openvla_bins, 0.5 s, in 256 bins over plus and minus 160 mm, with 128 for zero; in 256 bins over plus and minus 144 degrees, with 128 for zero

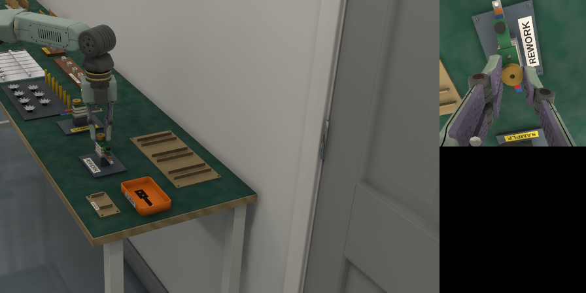R -310 -39 1688, -6 88 46, -96 8 -28, 23. Camera 867, 6 -88 -47

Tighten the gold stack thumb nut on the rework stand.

128 128 129 125 177 154 35
